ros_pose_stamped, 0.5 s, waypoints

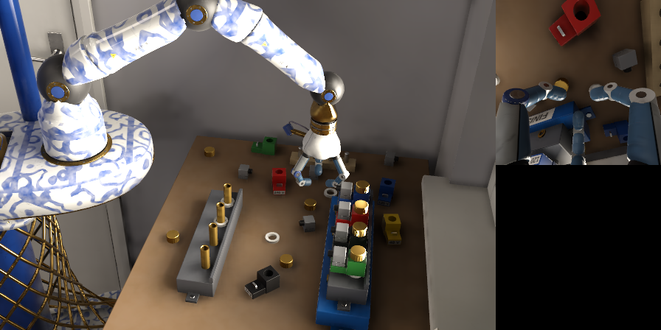R 616 -74 876, -1 1 -100, 95 30 -1, 40, tips 0 -28 132, 24 14 132, -24 14 133. Base. Camera 300 -1220 1758, 10 81 -58, 99 -13 0
pose: {position: {x: 0.6162, y: -0.0739, z: 0.8759}, orientation: {x: -0.590, y: -0.808, z: 0.000, w: 0.006}}
gripper: {position: 0.0399}
thumb: {thumb_x: 0.0000, thumb_y: -0.0280, thumb_z: 0.1324}
index: {index_x: 0.0237, index_y: 0.0138, index_z: 0.1323}
middle: {middle_x: -0.0244, middle_y: 0.0144, middle_z: 0.1326}
base: {forward: 0.0000, left: 0.0000, turn_left: 0.000}

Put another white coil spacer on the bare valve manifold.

pose: {position: {x: 0.6554, y: -0.0574, z: 0.8648}, orientation: {x: -0.565, y: -0.825, z: -0.001, w: 0.000}}
gripper: {position: 0.0397}
thumb: {thumb_x: 0.0000, thumb_y: -0.0276, thumb_z: 0.1325}
index: {index_x: 0.0237, index_y: 0.0139, index_z: 0.1322}
middle: {middle_x: -0.0249, middle_y: 0.0148, middle_z: 0.1325}
base: {forward: 0.0001, left: 0.0002, turn_left: 0.000}
